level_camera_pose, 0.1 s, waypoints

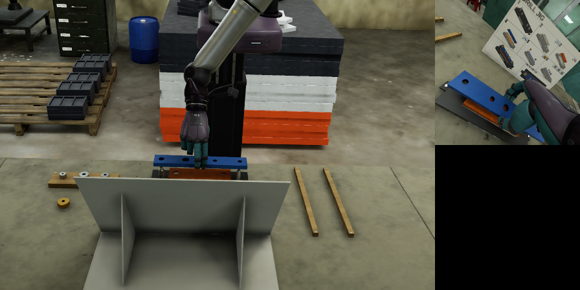R -22 682 1113, 0 100 0, 1 0 -100, 39, tips 15 20 124, 24 74 125, 7 74 125, -10 43 56, -22 42 51. Base. Camera 771, 2 49 87, 100 -4 0
R494671528500600500501500400039t500500500i500500500m500500500r500500500l500500500 B500500500

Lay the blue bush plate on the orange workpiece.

R494672528500600500500500400025t501521495i499490498m500491497l501498501
